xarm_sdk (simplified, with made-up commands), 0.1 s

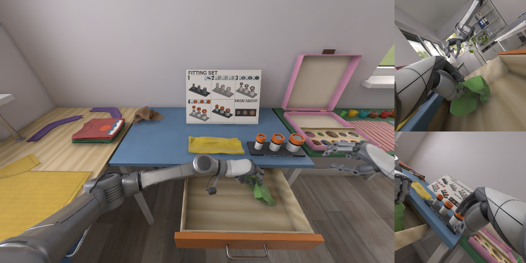R 479 -472 862, 56 32 -77, 66 38 64, 28, tips 15 29 134, 26 73 135, 6 73 136, -11 44 71. L 466 -234 746, 0 -65 -76, 0 76 -65, 0, tips 17 -43 133, 25 -60 135, 6 -59 135, -11 -47 60. Base. Head 0 38. Camera 140 -3 1256, 79 0 -62, 0 -100 0
right.set_servo_cartesian([479.1, -471.5, 862.4, 140.1, 0.2, 120.0])
right.set_gripper_position(226)
right.move_thumb(15.1, 29.1, 133.9)
right.move_index(25.9, 72.8, 135.2)
right.move_middle(6.3, 72.8, 135.6)
right.move_ring(-10.6, 43.9, 70.9)
left.set_servo_cartesian([466.4, -233.7, 745.6, -139.6, 0.2, 180.0])
left.set_gripper_position(2)
left.move_thumb(17.4, -42.8, 133.0)
left.move_index(25.1, -59.9, 135.1)
left.move_middle(6.4, -58.6, 134.6)
left.move_ring(-10.7, -46.5, 60.4)
base.move(0.0, 0.0, 0.0)
head.move(0.1, 38.0)

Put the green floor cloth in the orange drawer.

right.set_servo_cartesian([479.2, -471.5, 862.3, 140.1, 0.1, 120.0])
right.move_thumb(15.1, 29.8, 133.7)
right.move_index(25.7, 73.6, 135.3)
right.move_middle(6.4, 73.0, 135.4)
right.move_ring(-10.6, 43.9, 70.6)
left.set_servo_cartesian([469.1, -216.6, 739.8, -138.7, 0.1, 180.0])
left.set_gripper_position(4)
left.move_thumb(17.3, -50.9, 130.4)
left.move_index(24.4, -55.7, 133.8)
left.move_middle(6.1, -56.3, 132.6)
left.move_ring(-10.7, -46.3, 60.8)
base.move(0.0, 0.1, 0.0)
